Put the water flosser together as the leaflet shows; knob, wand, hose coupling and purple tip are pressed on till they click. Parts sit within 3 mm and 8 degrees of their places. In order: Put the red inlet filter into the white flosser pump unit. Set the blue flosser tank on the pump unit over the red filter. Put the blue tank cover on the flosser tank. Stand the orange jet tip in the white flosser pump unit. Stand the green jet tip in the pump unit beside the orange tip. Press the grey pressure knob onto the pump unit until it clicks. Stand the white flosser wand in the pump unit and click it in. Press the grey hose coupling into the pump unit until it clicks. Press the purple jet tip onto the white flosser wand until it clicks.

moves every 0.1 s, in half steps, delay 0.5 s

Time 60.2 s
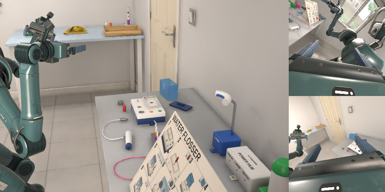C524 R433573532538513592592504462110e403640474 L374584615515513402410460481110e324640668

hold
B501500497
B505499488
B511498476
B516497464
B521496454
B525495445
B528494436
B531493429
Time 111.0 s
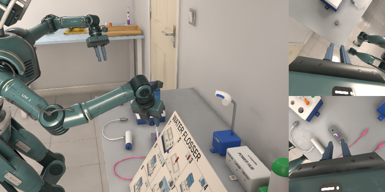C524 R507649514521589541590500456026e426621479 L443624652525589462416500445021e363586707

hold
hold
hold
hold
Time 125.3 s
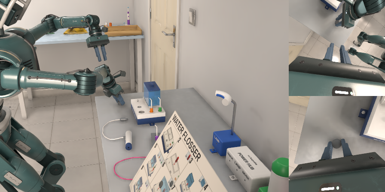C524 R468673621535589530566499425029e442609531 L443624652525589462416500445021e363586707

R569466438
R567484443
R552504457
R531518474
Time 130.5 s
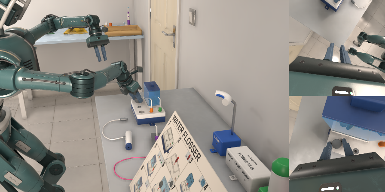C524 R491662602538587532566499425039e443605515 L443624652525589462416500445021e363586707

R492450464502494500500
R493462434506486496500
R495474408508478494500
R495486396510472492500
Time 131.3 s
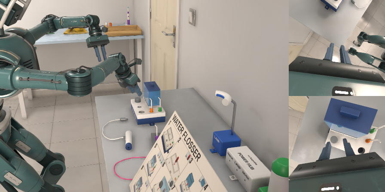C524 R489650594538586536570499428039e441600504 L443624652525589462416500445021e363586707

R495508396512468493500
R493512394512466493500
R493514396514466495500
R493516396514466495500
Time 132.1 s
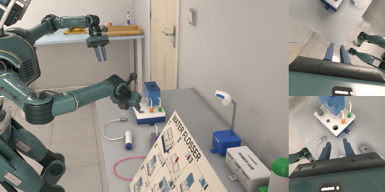C524 R486649549523574563594500466039e418605464 L443624652525589462416500445021e363586707

R494540424508478500500
R496540458504488500500
R497532486502494500500
R498518498500498500500
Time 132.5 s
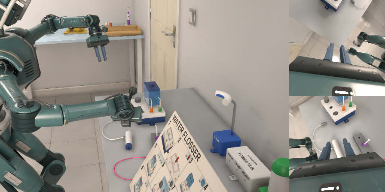C524 R485653527508567574599501488039e411608459 L443624652525589462416500445021e363586707

hold
hold
R499516510
R497532522498500498500
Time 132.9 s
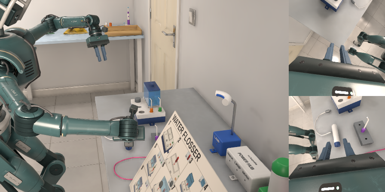C524 R483661511496561579600501504039e412612461 L443624652525589462416500445021e363586707

R494542530496500498500e502506504
R494542530e504508506
R497534524e502506506
R497526516e504508506
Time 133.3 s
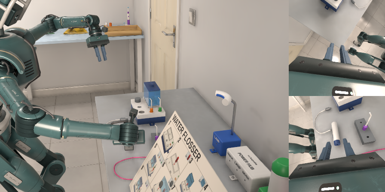C524 R483663510496561579600501505039e412613461 L443624652525589462416500445021e363586707

R500510508e504504504
R500504504e502502502
Re500500500
R500500500498500500461
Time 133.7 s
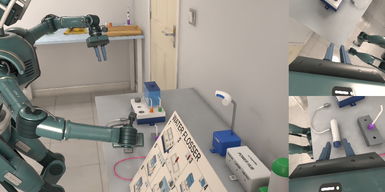C524 R482671516496563578600500505039e413615462 L443624652525589462416500445021e363586707

hold
hold
hold
hold
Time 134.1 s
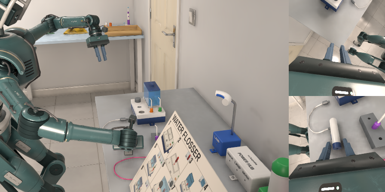C524 R482674518496563578600500505039e414616463 L443624652525589462416500445021e363586707

hold
R500496500
R500480500
R498458500
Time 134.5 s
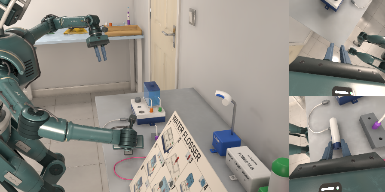C524 R482674518496564577600500505026e414616463 L443624652525589462416500445021e363586707

R496434502494500500500
R492418504488498499500
R490414508476496499500
R487416513468496500500
R485422517464496498500
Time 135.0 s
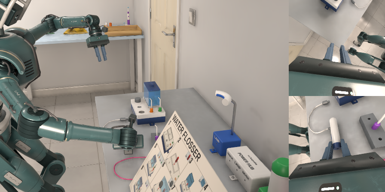C524 R482673518496564577600500505025e413615463 L443624652525589462416500445021e363586707

R483428521462496496500
R485430529462496496500
R488432535462496498500
R488436539464496498500
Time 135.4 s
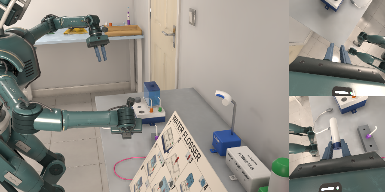C524 R481657519496571571600500506025e411608460 L443624652525589462416500445021e363586707

R490438543464496496500
R494442548464496496500
R501446554464496496500
R505450558462496496500e554450581
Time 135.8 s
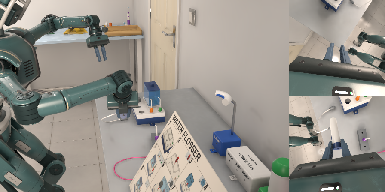C524 R478641524497587548600499509025e414601461 L443624652525589462416500445021e363586707

R509456562462496496500e549438592
R515464565464496496500e539430598
R521474569464496494500e529426609
R530484571464496494500e522434621
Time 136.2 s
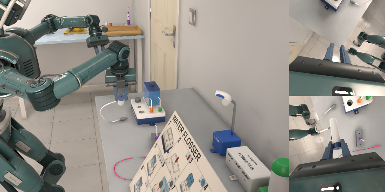C524 R476627533498597523599499512025e424593470 L443624652525589462416500445021e363586707

R534494570464496494500e515446631
R537510566464496494500e507462636
R541522562466494492500e499480638
R543538554466494492500
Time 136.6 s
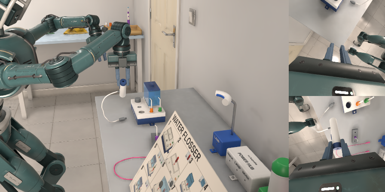C524 R478618546501600495599500515025e435581490 L443624652525589462416500445021e363586707

R538554546466496492500
R532572534468496494500
R525582523472496493500
R515576511482496497500
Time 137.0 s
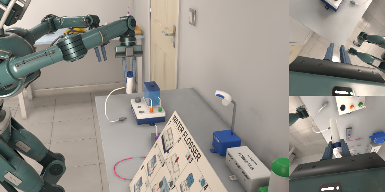C524 R485616560505595468599500517025e438569517 L443624652525589462416500445021e363586707

R506560504
R502532500500500500500
hold
hold
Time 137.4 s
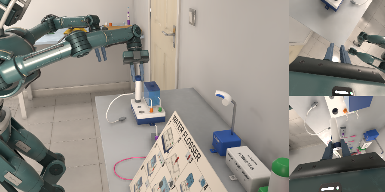C524 R493626570512583445598499520025e437576544 L443624652525589462416500445021e363586707

hold
hold
hold
R500502498498500498500
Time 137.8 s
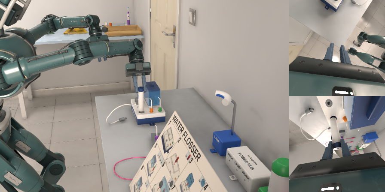C524 R495638571514578439598499522025e437585550 L443624652525589462416500445021e363586707

R500504496
R502506496498502498500
R502508498
R500510500
R500510500
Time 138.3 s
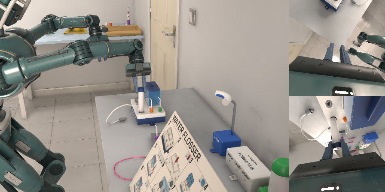C524 R495638571514578439598499522025e437585550 L443624652525589462416500445021e363586707

R500512500
R500512500
R500512500
R500512500
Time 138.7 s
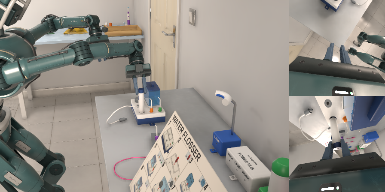C524 R496639571514577438598499521025e437586550 L443624652525589462416500445021e363586707

R500512500
R500512500
R500510500
R500514500
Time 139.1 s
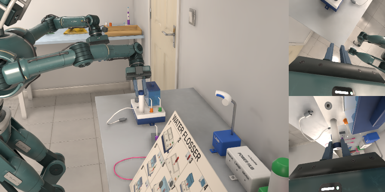C524 R496642571514577438598498521025e437587550 L443624652525589462416500445021e363586707

R500518500
R500522500
R500528498
R502532498
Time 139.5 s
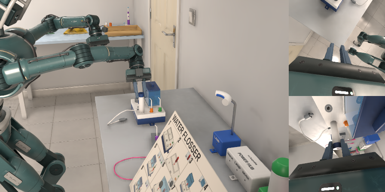C524 R496644571515577438598498521025e437589551 L443624652525589462416500445021e363586707

R502536498
R502542498
R502546498
R502552498
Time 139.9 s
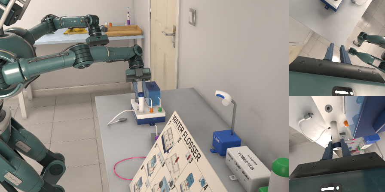C524 R495644571515576437598498521025e437589551 L443624652525589462416500445021e363586707

R504504500502500502500
hold
R502504498
hold
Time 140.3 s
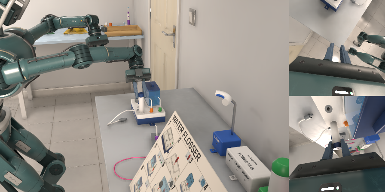C524 R495644571515576437598498521025e437590552 L443624652525589462416500445021e363586707

hold
hold
R500502498504498500500
R500498498
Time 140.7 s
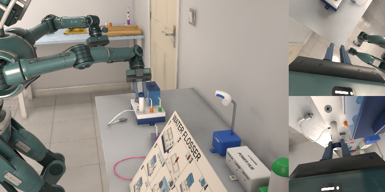C524 R496644571514576437598499520025e437590552 L444625652525589462416500445021e363586707

hold
hold
R500500500500500500500
hold
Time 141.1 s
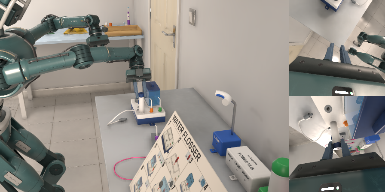C524 R496644571515576437598498521025e437589552 L443624652525589462416500445021e363586707

hold
L500502500
R500500500
hold
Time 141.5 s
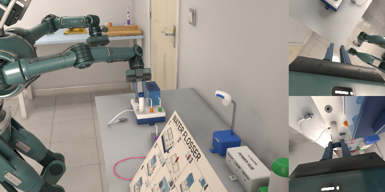C524 R496644571515577437598498521025e437589551 L443624652525589462416500445021e363586707

hold
hold
R500500500500500500510
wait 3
R500496502
R496480508502500500500
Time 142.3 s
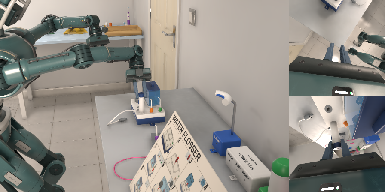C524 R496644571515577437598498521025e437589551 L443624652525589462416500445021e363586707

R495462516502498500495
R491442526500496500500
R490434533500492500500
R488430533502480500500
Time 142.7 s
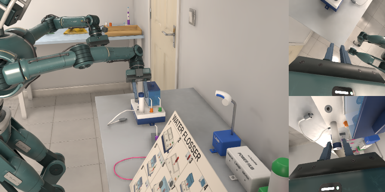C524 R496644571515577437598498521035e437589551 L443624652525589462416500445021e363586707

R485434527502468500500
R481440521504462502500
R477448515502462502500
R468454510502462502500
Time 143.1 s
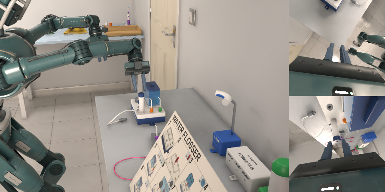C524 R494635575516577438597498523030e435586553 L443624652525589462416500445021e363586707

R460462502502462502500
R454474492504462502500
R451488484502462502500
R451502480502462504500
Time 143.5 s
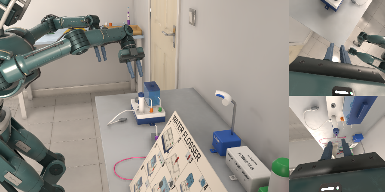C524 R491622581529578445589498545030e434574549 L443624652525589462416500445021e363586707

R453516478502462504500
R457526476500462504500
R461534476500464502500
R467540478500464504500
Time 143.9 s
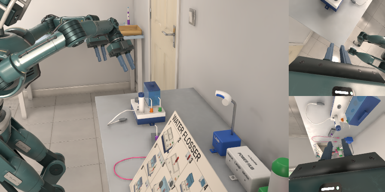C524 R482615581542580457573498568030e434563536 L443624652525589462416500445021e363586707

R471544477500462504500
R477550479500462504500e499514444
R481554483502462504500
R485556487500462504500
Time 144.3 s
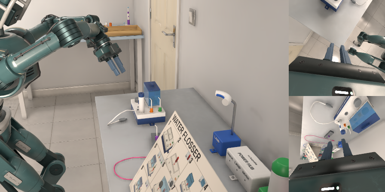C524 R473618576551581471551499586030e433559521 L443624652525589462416500445021e363586707

R489558489500462502500
R494558492500464502500
R498558494500464504500
R502558498500462504500
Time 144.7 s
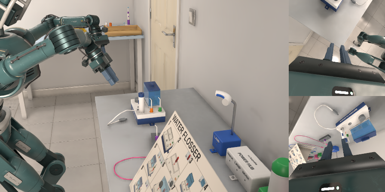C524 R466630571555583488522499598030e433563506 L443624652525589462416500445021e363586707

R506562500500462502500
R510564503498464502500e503530482
R514566505498466502500
R516556507500478502500
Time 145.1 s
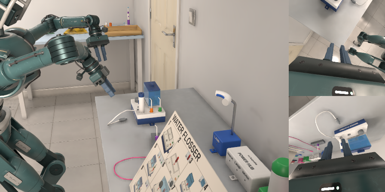C524 R464641570555584502498499600030e434568499 L443624652525589462416500445021e363586707

R516544505500488502500
R510524505
hold
R500500500
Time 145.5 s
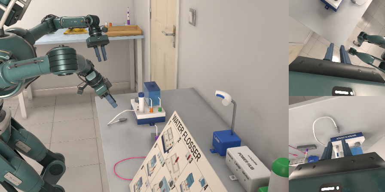C524 R466654570551585515471500596030e434576493 L443624652525589462416500445021e363586707

hold
hold
R500502500
R506516504500500498500
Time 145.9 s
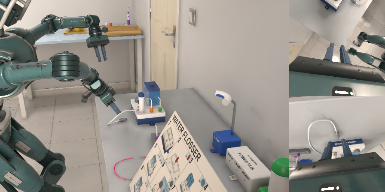C524 R468662571548586519463500593030e436581493 L443624652525589462416500445021e363586707

R512534509502502496500
R515546511
R515546511502502498500
R512536507
R508526506500500498500
R506514502
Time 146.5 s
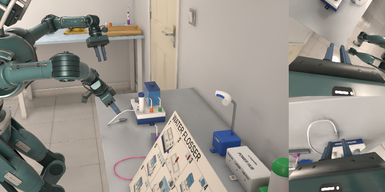C524 R469663571549585519463500593030e436582494 L443624652525589462416500445021e363586707

hold
hold
R498500500500500500470
hold
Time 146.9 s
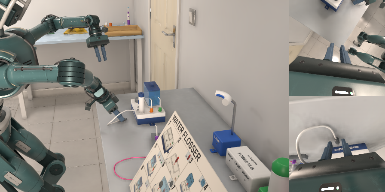C524 R472672573550584520464500593030e439588497 L443624652525589462416500445021e363586707

hold
hold
R500496500
R500476500
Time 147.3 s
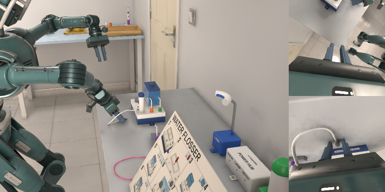C524 R472674573551584520464500593030e439590498 L443624652525589462416500445021e363586707

R500456500500504502500
R500446498498516508500e496460508
R500448496497526512500e499460520
R498456496497532514500
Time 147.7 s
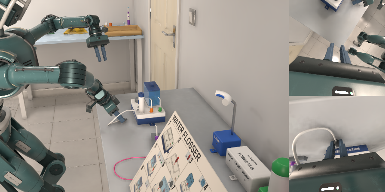C524 R472674573551584519464500593015e439590498 L443624652525589462416500445021e363586707

R498466496497536516500
R498472496497536516500
R498474498499536516500
R498474500501536516500
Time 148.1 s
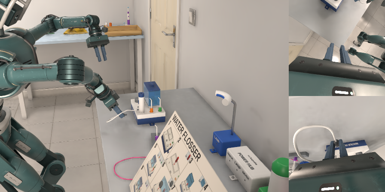C524 R472666573550585517469500595014e438584498 L443624652525589462416500445021e363586707

R498474500501536516500
R498472500501536516500
R498474500503536516500
R498474500505536516500
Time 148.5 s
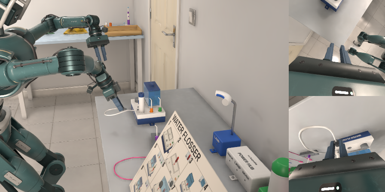C524 R472658572541591502497500600014e439579503 L443624652525589462416500445021e363586707

R498474500505534514500
R498474502507534514500
R498474504507536514500
R500474504509536514500
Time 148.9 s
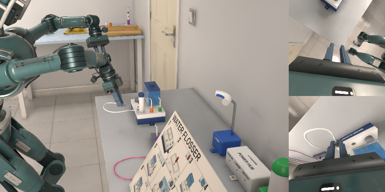C524 R472652572530595493524500597014e439577507 L443624652525589462416500445021e363586707

R500474506509536514500e496490502
R500472506511536511500
R500472506511536511500
R502472506511536511500
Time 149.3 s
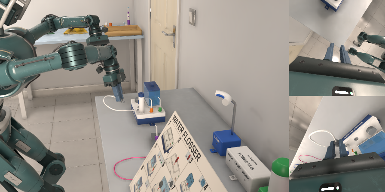C524 R471647572519598491545500589014e439576507 L443624652525589462416500445021e363586707

R502474506511534511500
R502474508512534509500
R504474510514536507500
R506474510514536507500
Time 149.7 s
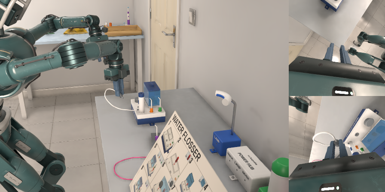C524 R471642574507600494567500574014e439575508 L443624652525589462416500445021e363586707

R506472510514536507500
R506472510514536505500
R509474512514536503500
R511474511516536503500
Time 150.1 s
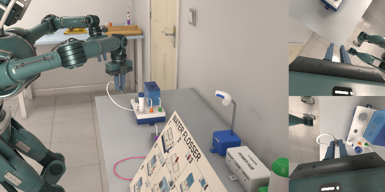C524 R472636575499600502584500554014e438574507 L443624652525589462416500445021e363586707

R511474513516536503500
R513476513516536501500
R515478515516536501500
R519482517516536499500e494490490
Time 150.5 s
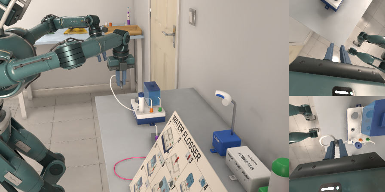C524 R473630577496599513596500529014e438574505 L443624652525589462416500445021e363586707

R521488519516536497500
R523496519514536497500
R523506517514536497500
R521514515516536495500
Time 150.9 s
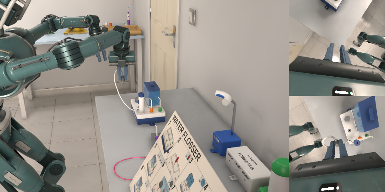C524 R475625580500597525600500503014e437573502 L443624652525589462416500445021e363586707

R519520513516536493500
R517522511514536493500
R516522509514536493500
R514522507514536491500
